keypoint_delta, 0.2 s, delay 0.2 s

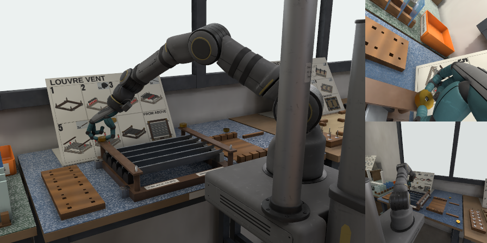R -262 343 1038, 0 100 0, -100 0 -2, 12, tips 11 21 91, 15 55 92, 5 37 59. Base. Camera 421, 0 26 96, 100 1 0

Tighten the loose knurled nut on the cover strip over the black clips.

R501500500485501489516501512t505519492i503481489m500500497 B500500500
